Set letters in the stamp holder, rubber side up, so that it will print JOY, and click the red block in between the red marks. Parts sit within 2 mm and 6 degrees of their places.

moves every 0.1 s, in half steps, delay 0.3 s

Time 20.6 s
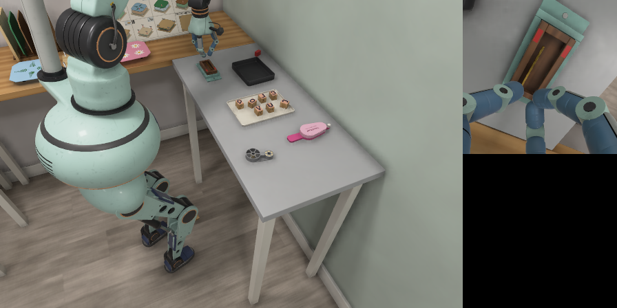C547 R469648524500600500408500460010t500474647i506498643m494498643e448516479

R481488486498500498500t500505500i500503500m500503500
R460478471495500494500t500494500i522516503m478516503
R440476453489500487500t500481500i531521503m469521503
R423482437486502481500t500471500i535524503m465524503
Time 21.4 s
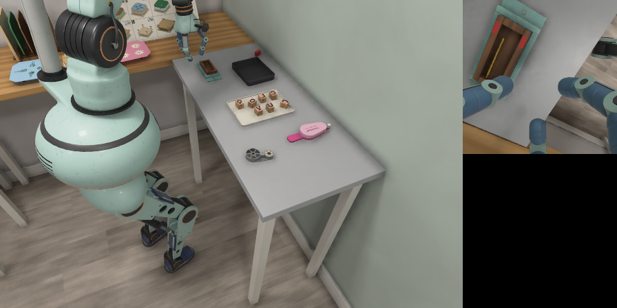C547 R455644512512599492409508460071t500453647i537520648m463520648e435507473

R442500447489500489500t500495500
R459500464493500493500t500498500
R477500482
hold
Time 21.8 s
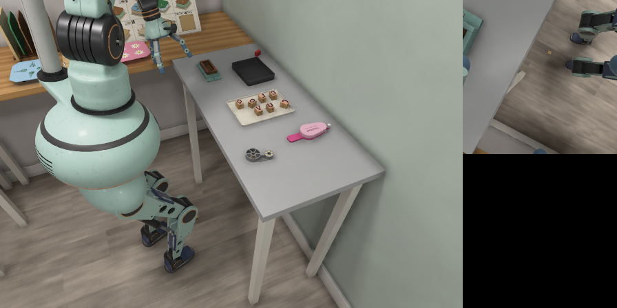C547 R438643496527594481411518458142t500419647i571541647m429541647e425505472

hold
hold
Rt500496497i503502498m497502498
Rt500502501i495498502m505498502
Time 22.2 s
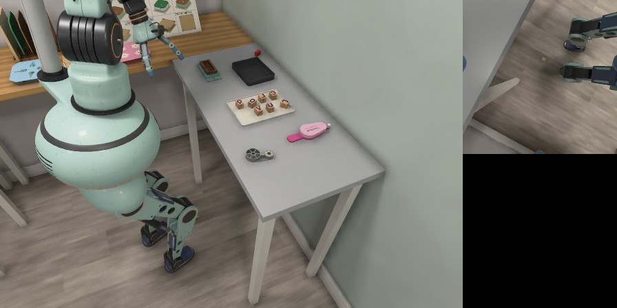C547 R434643493529593479411519458142t500417647i571541647m429541647e423505472

Rt500508503i491495503m509495503
Rt500511504
Rt500506502i491495503m509495503
Rt500504501i491495503m509495503
